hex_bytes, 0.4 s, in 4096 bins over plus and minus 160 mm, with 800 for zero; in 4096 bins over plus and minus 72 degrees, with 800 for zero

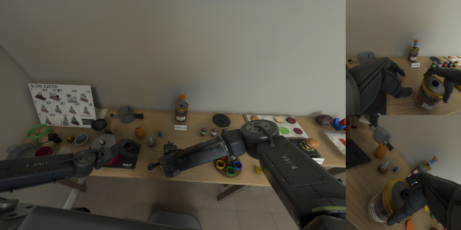R -26 615 267, -1 100 4, -5 -4 100, 81, tips 13 -12 102, 18 94 102, 3 92 104, -11 88 102, -24 84 88. L -166 536 261, 74 67 3, 4 0 -100, 20, tips 12 -16 105, 12 -62 106, 6 -36 62, -8 -34 56, -18 -33 50. Camera 749, 0 75 66, 100 0 0

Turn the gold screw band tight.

7F58097B77FE8077BE0008097847D680086E7CA7FC84F7D67FC8497F38008397DB7FF7F7805800800800BEE800800800800800800800800800800800800800800800
